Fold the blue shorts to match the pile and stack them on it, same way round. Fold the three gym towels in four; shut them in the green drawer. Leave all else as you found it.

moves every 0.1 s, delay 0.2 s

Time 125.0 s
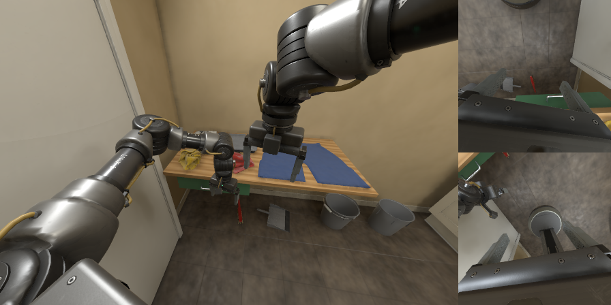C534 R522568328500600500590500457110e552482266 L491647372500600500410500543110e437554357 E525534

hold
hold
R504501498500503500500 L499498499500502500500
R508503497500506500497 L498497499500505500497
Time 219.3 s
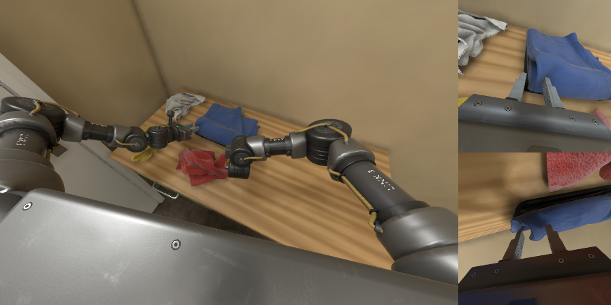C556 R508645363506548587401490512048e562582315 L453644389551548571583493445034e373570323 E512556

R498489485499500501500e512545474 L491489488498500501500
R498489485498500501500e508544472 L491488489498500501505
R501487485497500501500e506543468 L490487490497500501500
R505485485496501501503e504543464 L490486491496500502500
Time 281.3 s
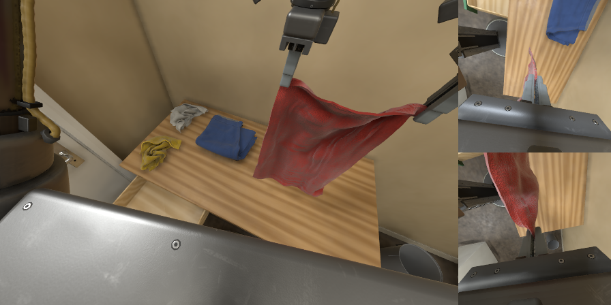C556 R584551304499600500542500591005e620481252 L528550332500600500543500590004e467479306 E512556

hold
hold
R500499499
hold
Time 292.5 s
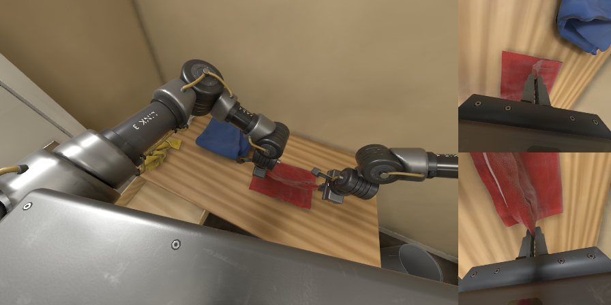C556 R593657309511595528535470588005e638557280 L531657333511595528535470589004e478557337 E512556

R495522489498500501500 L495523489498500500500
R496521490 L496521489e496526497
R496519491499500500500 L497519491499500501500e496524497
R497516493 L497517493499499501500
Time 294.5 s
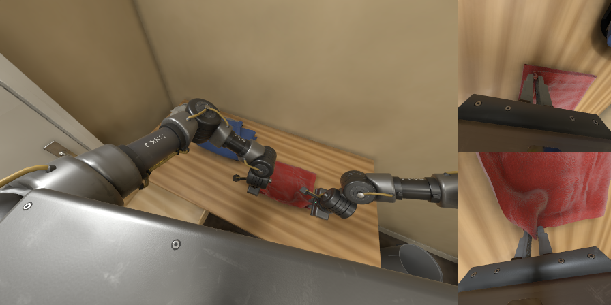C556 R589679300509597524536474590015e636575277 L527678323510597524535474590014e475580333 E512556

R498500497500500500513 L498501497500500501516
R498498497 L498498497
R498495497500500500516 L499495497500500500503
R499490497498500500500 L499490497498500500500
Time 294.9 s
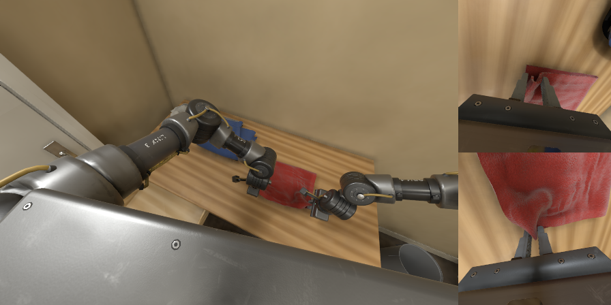C556 R588679299509597524535474590015e636576277 L527679322509597524535474590028e475580333 E512556

R499485498497500501504 L499485498497500501504
R499481499496500501500e501483507 L499481498496500502500
R499479498496500501503e501480508 L499480498496500502500
R499480498497500501500e500481507 L499480499497499501500
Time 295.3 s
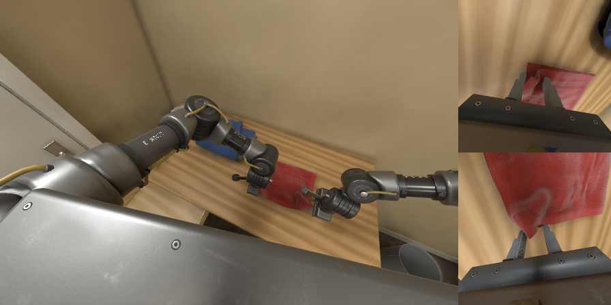C556 R588674298508597522536477590035e636573278 L527674321508597522536477591035e475578334 E512556

R499483499497500501500 L499483499497500501504
R499486499 L499486499
R499489499498500501500 L499489499499500501500
R500494499 L500493499
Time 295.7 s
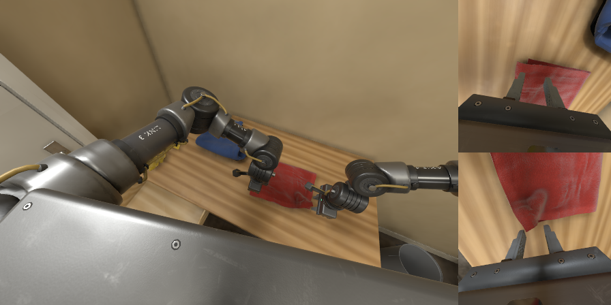C556 R588665297507598517536482591038e636565281 L526666320507598517536482592039e474572336 E512556

hold
hold
hold
hold
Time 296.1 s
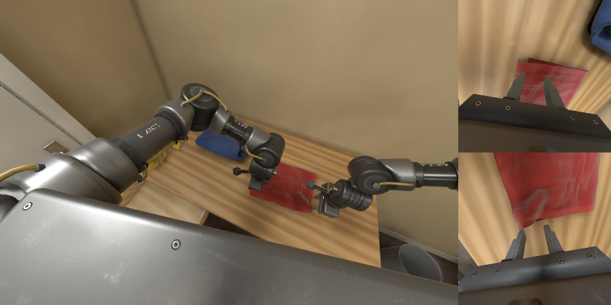C556 R588664297506599516536483592038e636563281 L526664320506598517536482592039e475570336 E512556

L499500500
hold
R500499502 L501500499
R499499510 L505500498499500499500
R497499519499500500503 L509501496498500498504
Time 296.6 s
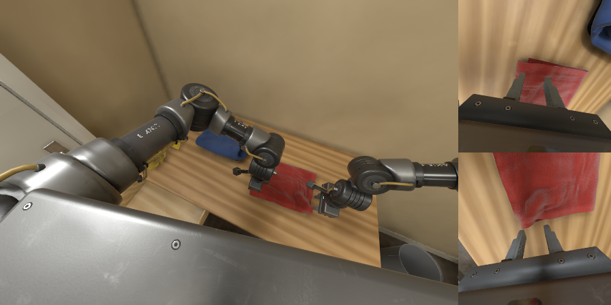C556 R588664297506599516536483592038e637563280 L526664320506598517536482592039e475570336 E512556

R496499526497500501500 L512501495497500496500
R496499532496500501500 L514501493496500495504
R495499537496500501500 L517501492496500495500
R495498541496500502500 L520502490495501494504
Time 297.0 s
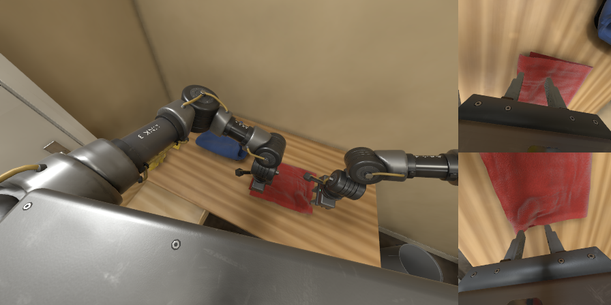C556 R587664305505599513536486592041e634562284 L530664318509599514535484592047e475571336 E512556

R495498543496500502500e482494520 L521502490495501494500
R495498544496500502500e479494522 L521501490495500494504
R494500541496500501500e477497522 L521502491495500494500
R494502538496500501500e477501520 L520504491495500494500
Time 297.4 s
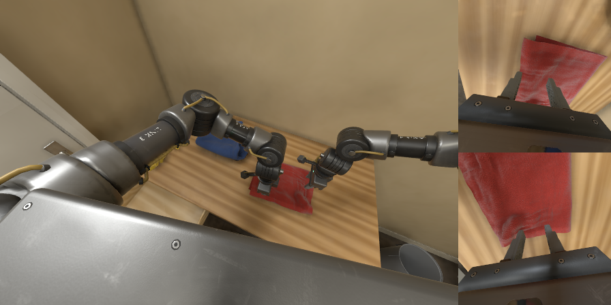C556 R584663325503600506536493593041e626560294 L539665314518598506535488593055e475575335 E512556

R493506532496500502500e477505518 L519506492496500494500
R493509526496500502500e477507517 L518507492497501495500
R493512522497500502500 L518509492498501496500
R492514519496500501500 L517510493498500496503
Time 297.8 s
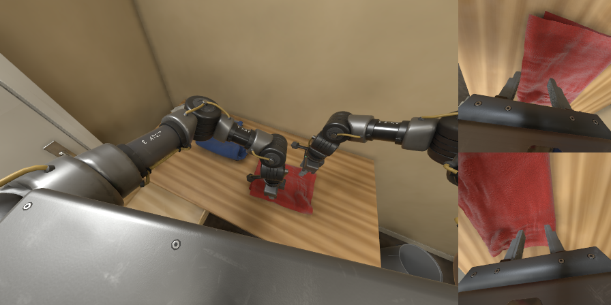C556 R582665338500600500536500593041e616561301 L547667311526597500534491594055e476579333 E512556

R492514518496500501500 L516510494498500496500
R492513518496500501500 L515510495498500495504e504508494
R494512516497500502500 L514509495498500496500
R495510513497500501500 L512507495498500497500
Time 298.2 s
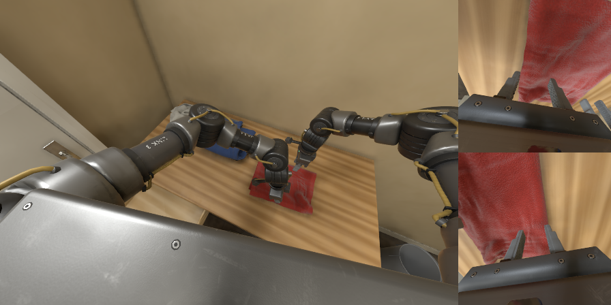C556 R579670345498600495536505593041e608565306 L553671308530595497534492594059e478582330 E512556

R496509510498500501500 L510506496499500497500
R496507508 L508504497499500498500
hold
R499500502500500500500
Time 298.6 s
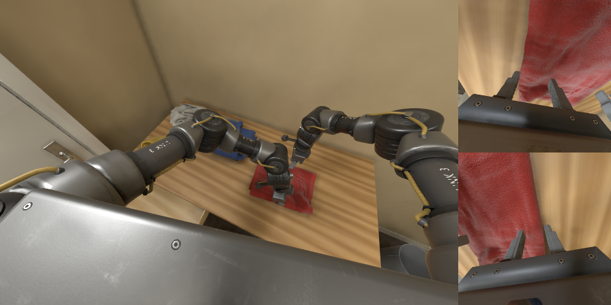C556 R577675350496599491536510593041e599569310 L558674307534594495534492594059e480585328 E512556

L500500500
hold
R500500499
R500501499 L499501500
R500503499 L499503499
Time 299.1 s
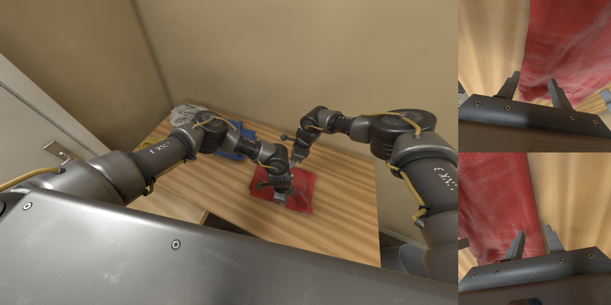C556 R577675351496599491536510593041e597570311 L559674306535594495534493594059e480586327 E512556

R499506499 L498506499
R499507499 L498507499
R499508498 L498507499
R499508498 L498508499
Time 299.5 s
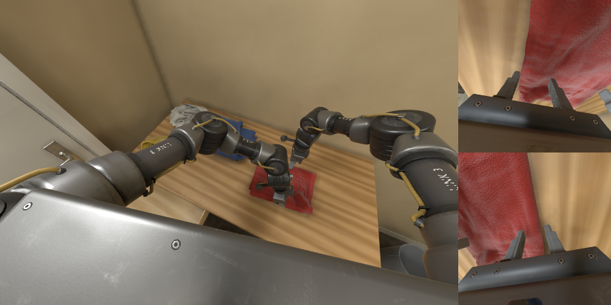C556 R577676351496599491536510593041e597571311 L559676306535594494534493594059e480587327 E512556

R499508498 L498508498501500500500
R499507499 L498508499
R499506499 L499506499
R499506499 L499505500
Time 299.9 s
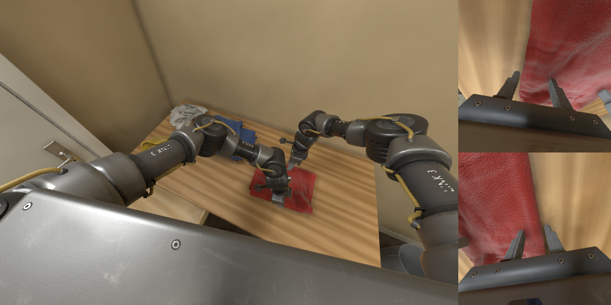C556 R576680350496599491536510593041e596574310 L558679306535594495534493594059e480589326 E512556

R499504499 L499504499
hold
hold
hold
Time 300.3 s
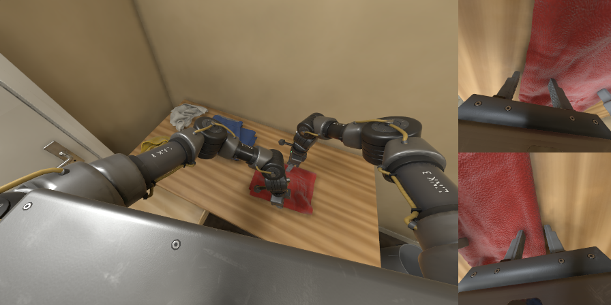C556 R576682350496599491536510593041e595575310 L557681305535594495534492594059e479590326 E512556

hold
R500501500
R500502500 L500501500
R500502499 L500502500
R500502499 L501502500
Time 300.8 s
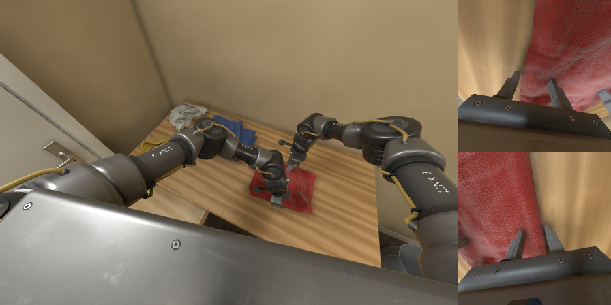C556 R576682350496599491536510593041e595576310 L557682305535594495534492594059e479590326 E512556

hold
R500502500 L501502499
hold
hold
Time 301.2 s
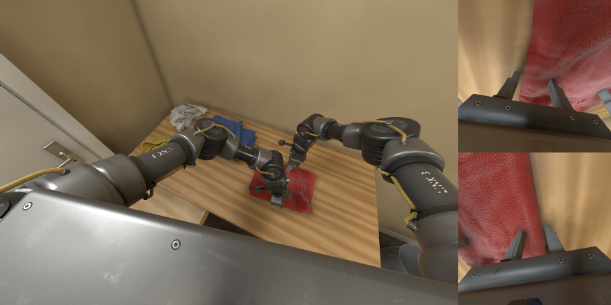C556 R576683350496599491536510593041e595576310 L558682305535594495534492594059e480591325 E512556

hold
hold
L500501500
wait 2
R500502499500500500497 L500501500499500500494
R500502499499500500500 L501501501
R500502498499500500493 L501501503500500500488
R499502499499500500500 L502501503
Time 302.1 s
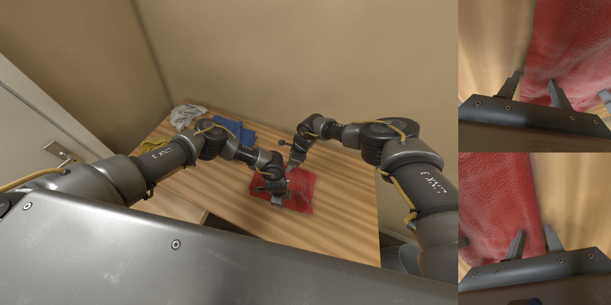C556 R576683350496599491536510593041e595576310 L558682305535594496534492594059e480591325 E512556

R500502499499501500495 L501501503500500500490
L501501503501500499490
R500502499499500500495 L501502502501500499495
R499502498 L501502503501499500500
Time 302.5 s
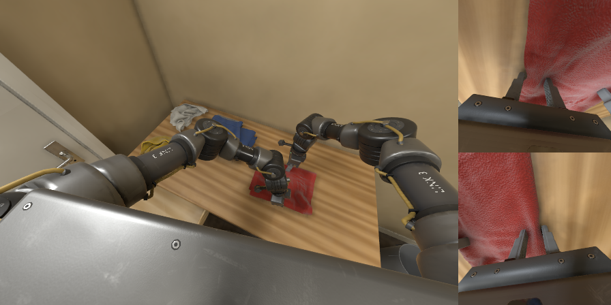C556 R576683349496599489536512592030e594576311 L558682307535594496533491594038e480591325 E512556

R500502499498500500495 L501502502501499500493
R500502499498500501500 L501502503
R500502499498500501495 L501502502501500500493
R500502499498500501500 L501501503502499499500
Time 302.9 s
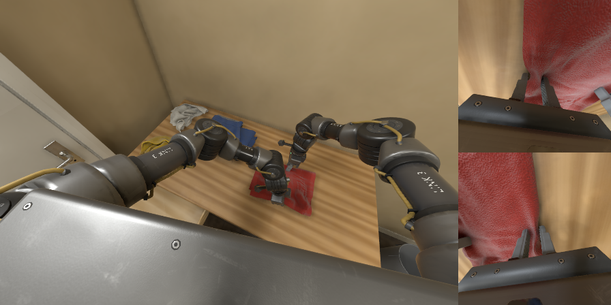C556 R576683349495599486537515592021e592577311 L559682308536593499532488594027e480591325 E512556

R500503499498500501495 L501502503502499499492
R499502499498500501500 L501502504503499499500
R499502498497500501493 L501502504503499499491
R499503498497500501493 L501502504504498499491
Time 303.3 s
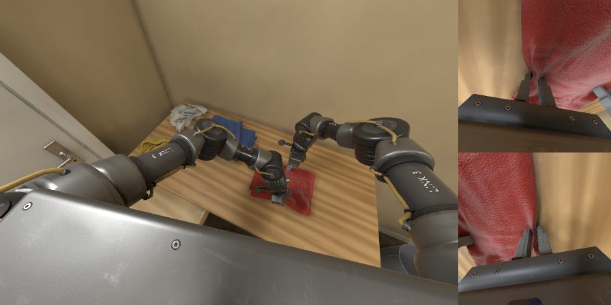C556 R576683349494598484536517592014e591577311 L559682309538593501531486594017e480591325 E512556

R500503498497500501500 L501502504504498499493
R500502499 L501501503503499499493
L500501502501500499493
L500502502500500500500
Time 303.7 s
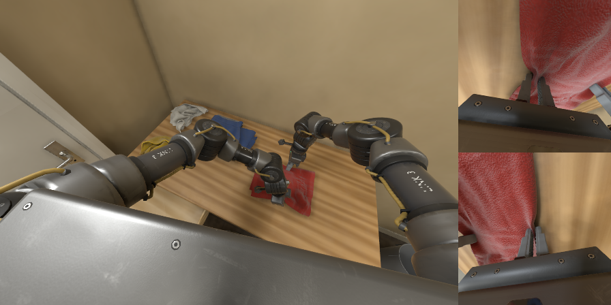C556 R575683348492598480536521591007e588578312 L560682310539592507529481594014e480592325 E512556

hold
hold
R500499499 L500498501
R500494499 L500493501
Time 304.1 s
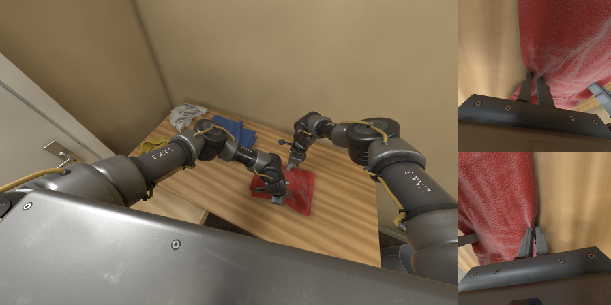C556 R575683348492598480536522591007e588578312 L560682310539592507529480594013e479592325 E512556

R500489500501499500500 L500489502500500501500
R500485500 L500485501
R500482500502500499500 L500482500500500501500
R499480500502500499500 L499480500500500502500
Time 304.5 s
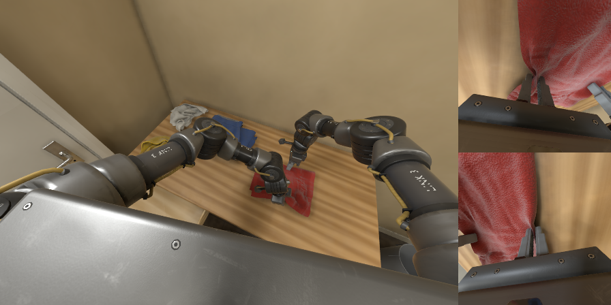C556 R575680348492598480536521591007e590576312 L560680310539592507529480594013e479590326 E512556

R500479500502500499500 L499479500499500502500
R500478500502500499500 L499478500
R500478499 L499478500499500501500
R499477500502500500500 L499478500499501502500e504482505
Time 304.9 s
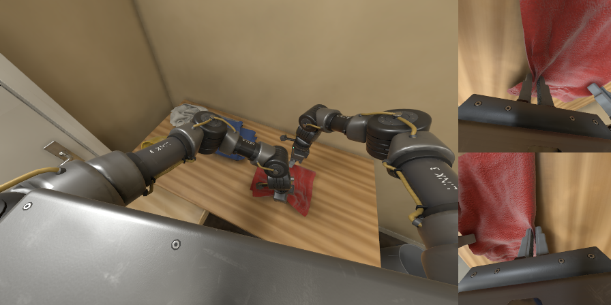C556 R575672348494598483536518592007e597568311 L559671310537593507530481594007e480584329 E512556

R499477500502500500500 L499477500e505480505
R499477501502499499500 L499477501500500502500
R497476502502500499500 L497477501500500502500
R495475502 L496475502500500503500
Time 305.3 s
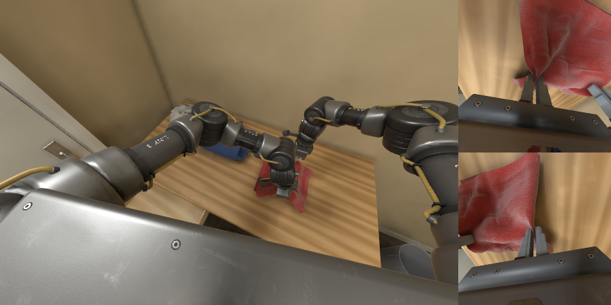C556 R575663348494599486536515592007e601563310 L559663310535593506530483594007e481579330 E512556

R494475503501500499500 L494475502500500503500
R493475503502499499500 L494474502500501503500
R493474503502500499500e500479501 L494474503500501503500
R493474503502500500500e501479500 L494474503500500504500
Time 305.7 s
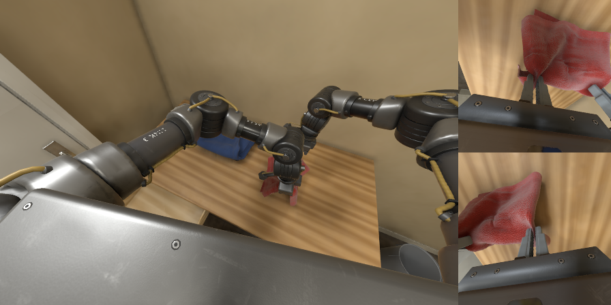C556 R573653349496599488536513592007e603557310 L558652311532595506531484594007e482571332 E512556

R493474504 L494475503500500503500
R494476503501500499500e498481501 L494476502500500503500e502473503
R493478503501500499500e496478501 L495478502500500503500e502469502
R494480502502500499500e497481500 L495480502500500503500e502474501
